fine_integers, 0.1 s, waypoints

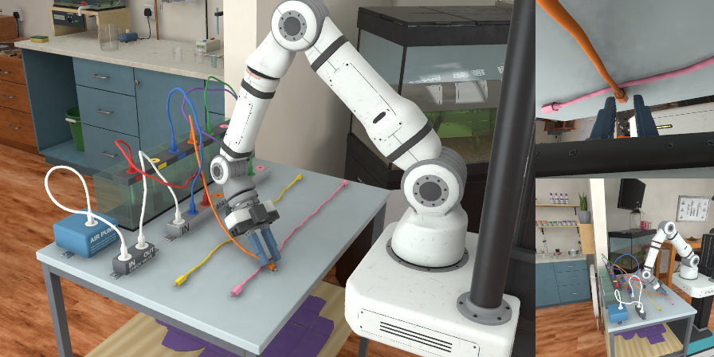R 414 115 24, -65 28 -71, -39 -92 0, 22. Camera -60 984 671, 44 -79 -42, -87 -50 2
41434,11519,2429,-27138,5472,11278,2166

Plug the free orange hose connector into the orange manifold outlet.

41492,11494,1711,-27235,5328,11201,2155
